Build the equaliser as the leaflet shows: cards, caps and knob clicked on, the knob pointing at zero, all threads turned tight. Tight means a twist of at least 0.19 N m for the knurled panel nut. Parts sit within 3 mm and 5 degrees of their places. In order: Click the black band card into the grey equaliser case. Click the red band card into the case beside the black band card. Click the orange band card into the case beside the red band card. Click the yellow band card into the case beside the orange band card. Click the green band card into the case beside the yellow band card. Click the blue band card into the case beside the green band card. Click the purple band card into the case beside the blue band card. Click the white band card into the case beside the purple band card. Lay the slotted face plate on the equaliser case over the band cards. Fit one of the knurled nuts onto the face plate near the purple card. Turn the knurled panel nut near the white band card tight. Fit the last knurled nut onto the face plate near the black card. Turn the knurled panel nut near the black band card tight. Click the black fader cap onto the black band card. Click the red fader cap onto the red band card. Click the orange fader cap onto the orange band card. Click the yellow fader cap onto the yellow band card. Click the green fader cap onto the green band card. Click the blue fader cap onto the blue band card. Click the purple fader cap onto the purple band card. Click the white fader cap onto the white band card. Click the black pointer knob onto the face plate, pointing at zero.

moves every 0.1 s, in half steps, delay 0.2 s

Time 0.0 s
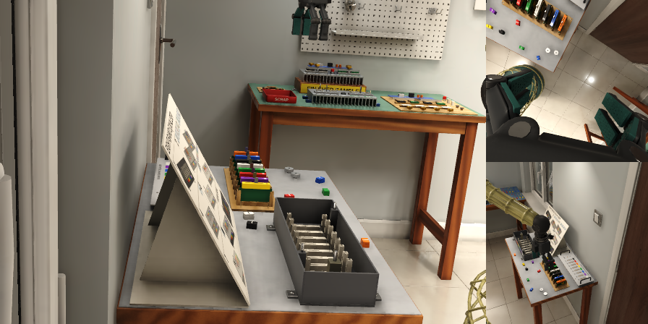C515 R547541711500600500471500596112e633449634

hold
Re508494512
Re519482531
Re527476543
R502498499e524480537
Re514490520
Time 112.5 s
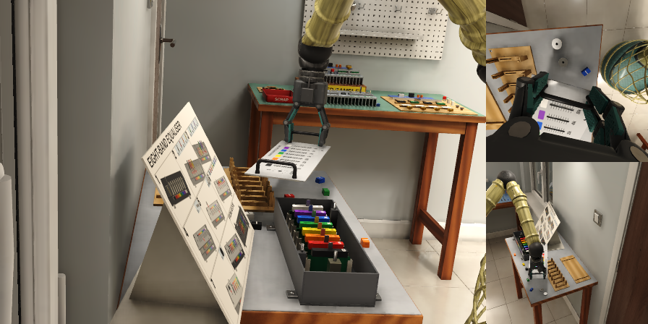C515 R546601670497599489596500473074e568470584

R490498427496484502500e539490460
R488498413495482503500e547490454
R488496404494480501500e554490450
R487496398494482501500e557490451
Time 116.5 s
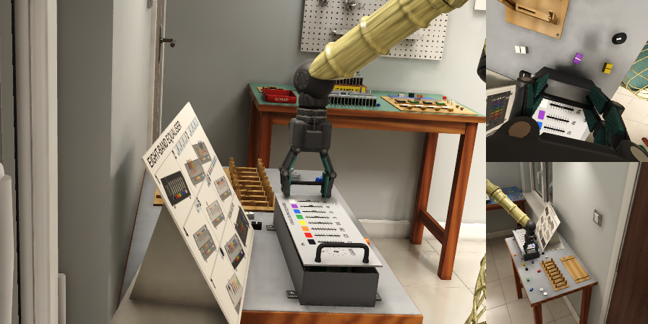C515 R540610589501599490600500508074e616479539

R502500499503500501500e503496501
R502498499504500500500e502486508
R500496500504498500500e501482511
R500498500506498499500e502484508
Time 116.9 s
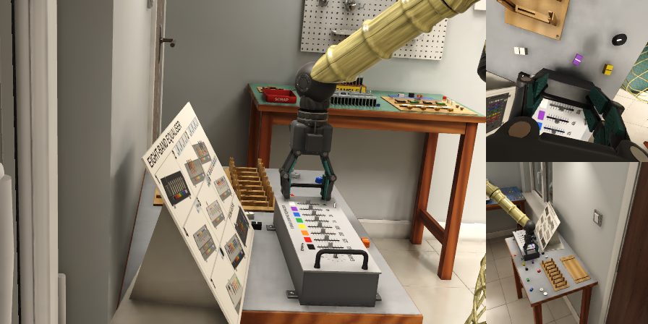C515 R540611589500600494600500508074e618481537

R500500500507500501500e503488505
R502500499505500502500e503488505
R502498499504500500500e502492504
Re501498502
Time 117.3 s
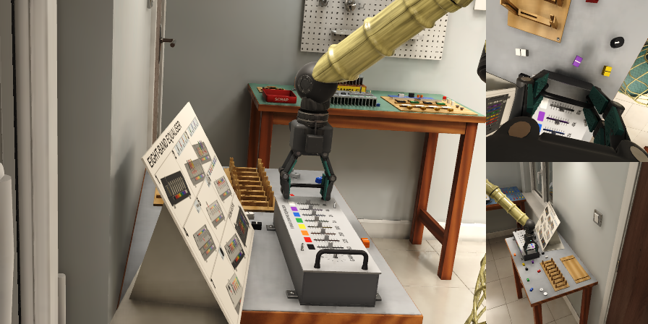C515 R540611589500600499600501509074e618478539

R500500500500500500500
hold
hold
R500498500500500500526
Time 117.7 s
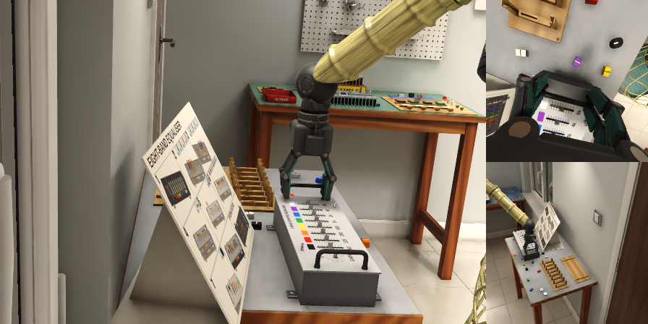C515 R540611589500600500600500509074e619477539

hold
hold
hold
R502500499
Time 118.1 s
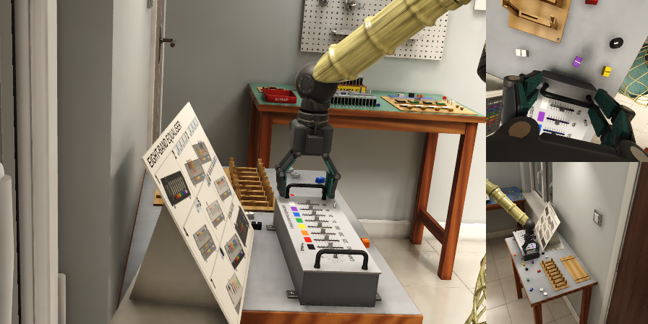C515 R540610589500600500600500509100e618477539

hold
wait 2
R501476502
R500454500e516458519
R495442494e514444531
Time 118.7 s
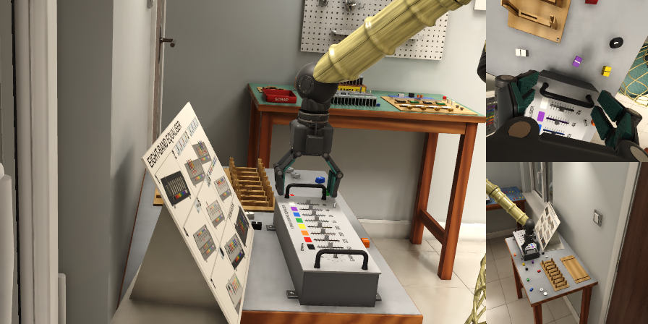C515 R540611589500600500600500509100e619477539

R486446484500502500460e516460521
R466468465500504500460e509496500
R448490445500506500460e496524486
R435502433500506500460e484536481
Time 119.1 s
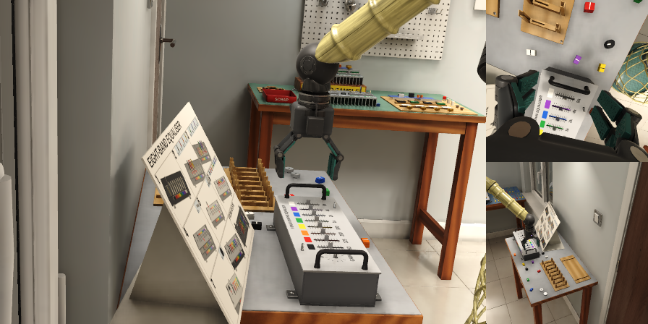C515 R539599587500600500600500508095e622467544

R432504430500506500460e479538483
R432504430500508500470e475538485
R433506432498508501500e473540489
R436518444e465540492
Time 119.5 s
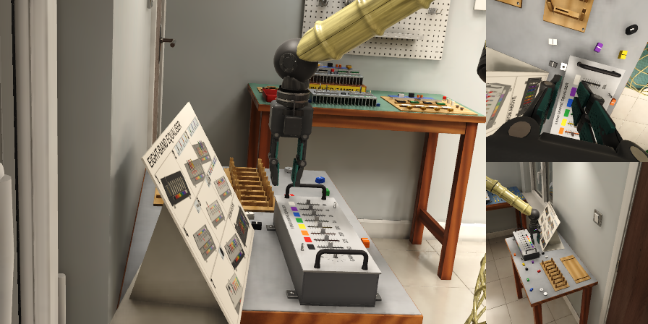C515 R526598574500600500600500504018e620474540

R441530459499504503500
R450536479
R462534494
R470520501
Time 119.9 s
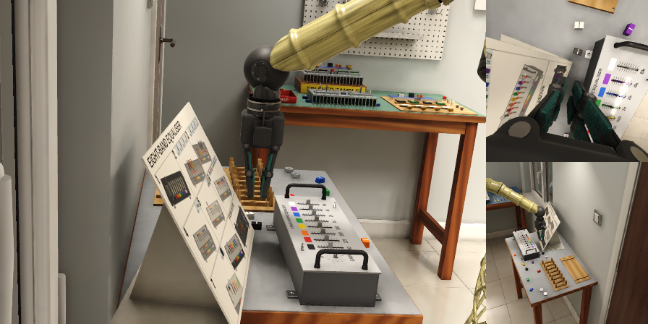C515 R512602561500600500600500499013e612483538

R475504503
R478502504
R477502502
R477500502
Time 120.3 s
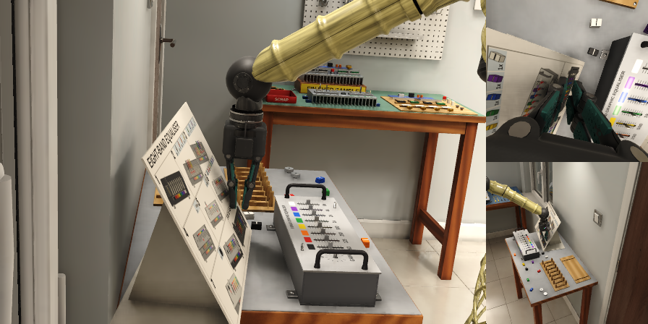C515 R505607560500600500600500499012e605488539

R478500504
R486502502e489510501
hold
hold
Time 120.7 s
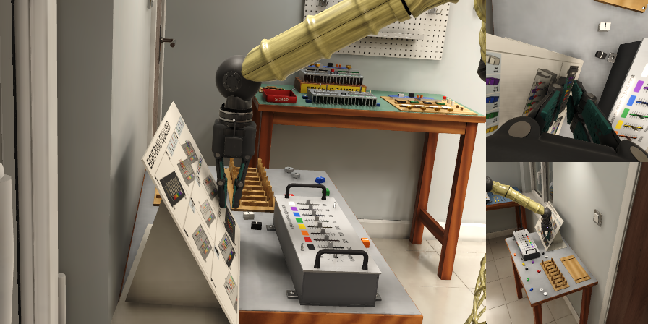C515 R500607561500600500600500499012e601489541

hold
R523496492
R542490480
R550482461499500503500e558488477
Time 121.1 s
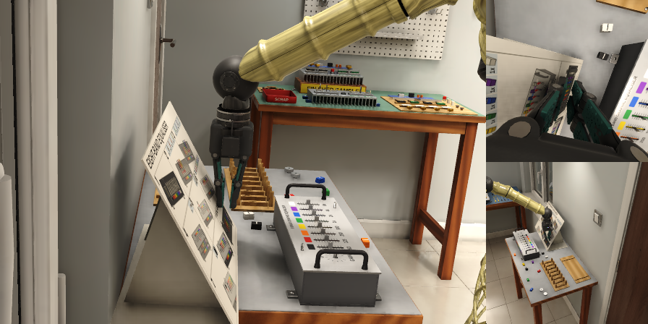C515 R499607561500600500600500499012e601490540

R547480440501500506500
R524484414501498511500
R500486392501496515500e548502480
R490486381501496517500e528480498
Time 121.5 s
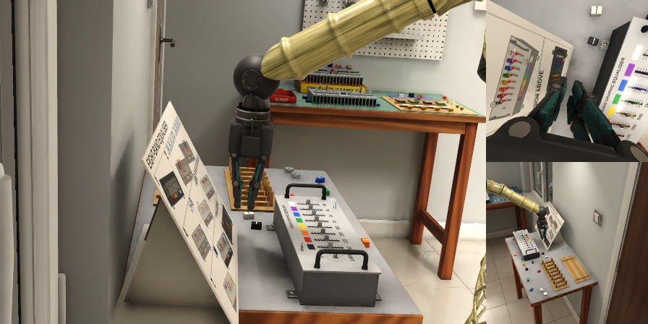C515 R509604553497600500600503499013e613487536

R488482380500498518500e513470509
R488482380497498517500e510480506
R489484377498496519500e512498497
R487484378500496518500e512506492
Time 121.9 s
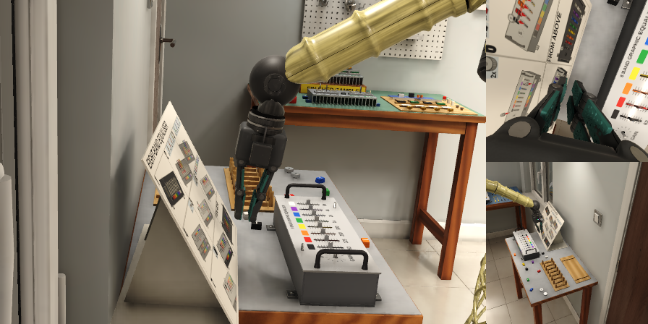C515 R508601528485599500599515501013e620484534

R489484377500496518500e510518489
R487482378498496519500e507522488
R488484380498496519500e512538479
R486484381498496519500e515556471
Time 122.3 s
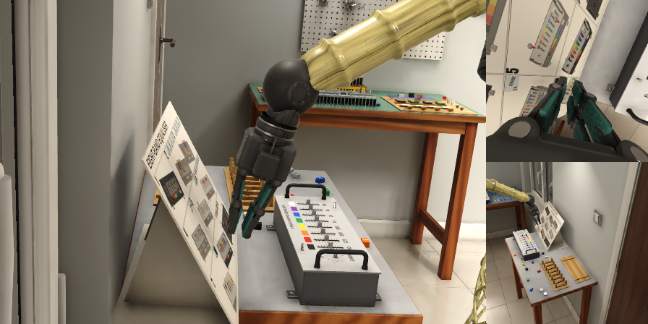C515 R505597501472596500596528504013e623486532

R487488382498498519500
R479492390497498517500
R469502411498496514500
R456518443498498510500
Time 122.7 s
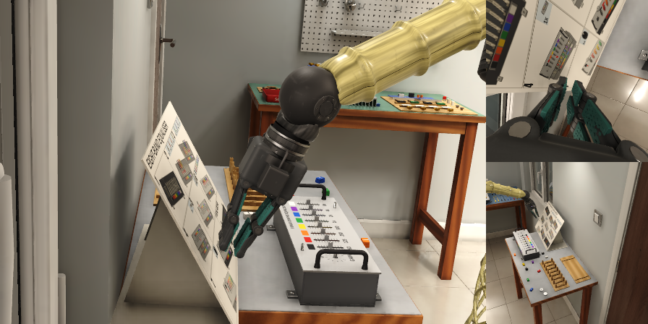C515 R503594474460592498591540505013e625498527

R446530475
R448532493499498503500
R459526502
R479516503
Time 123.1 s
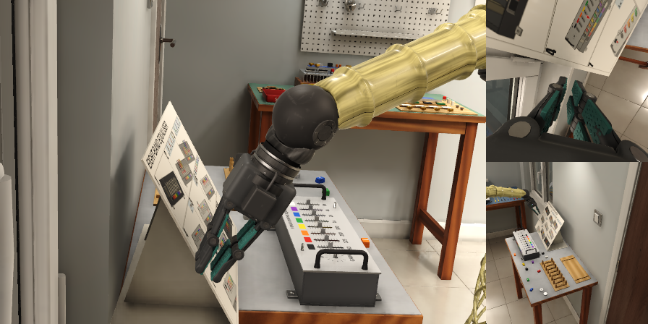C515 R495597460454589497588546506013e617512526

R493504503498500501500
hold
hold
hold
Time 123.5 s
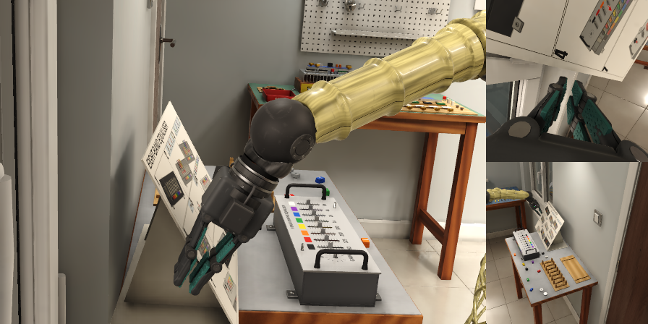C515 R489601460453588496588547507013e612516527

R501502513
R503502525
R502500532
R503500534502500499500
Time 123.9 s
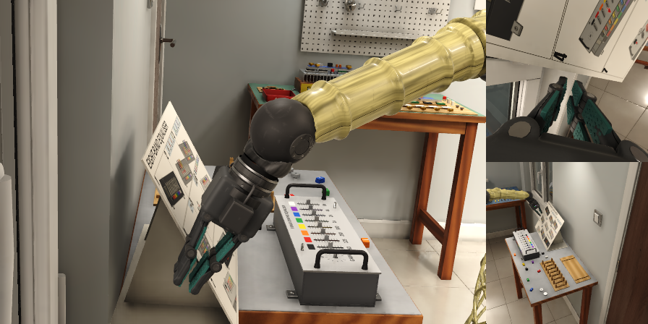C515 R489601461453588496588547506013e612515527

R504502536
R504500538
R504498540
R504498540
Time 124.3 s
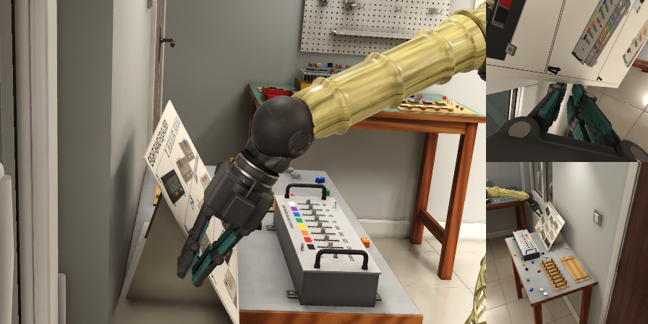C515 R490602468453588497588547507013e615510527

R505500539
R505500539
R505498539
R504498538e510482502
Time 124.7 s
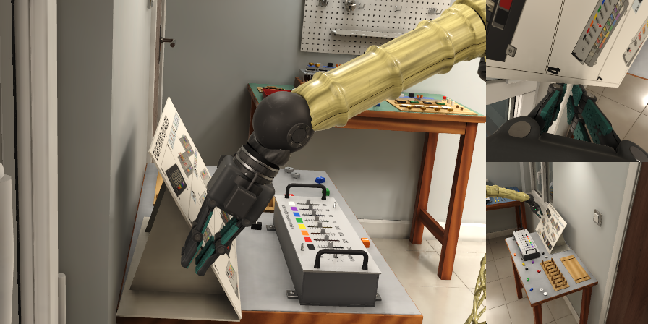C515 R490601477453588496588547507013e617504528

R505500533
R505500529
R503500516
R501500506
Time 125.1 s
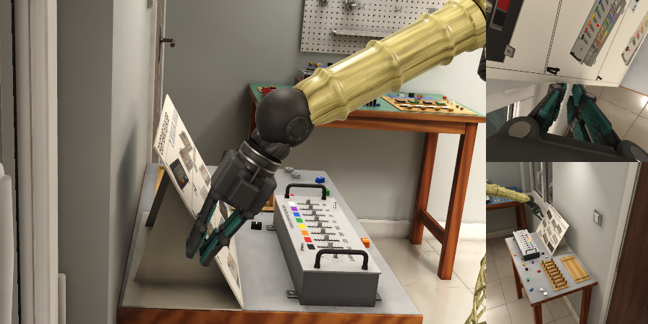C515 R491601485453588497588547507013e619500528

hold
hold
R522488496501500497500
R546478494500500496500
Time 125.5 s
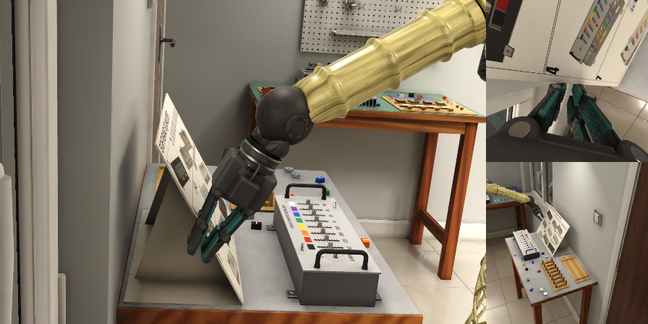C515 R491601487453588497588547507013e619498529

R562470495499500494500
R567468502501496488525e525436519
R572474526503484483500e504406542
R574478558504472476500
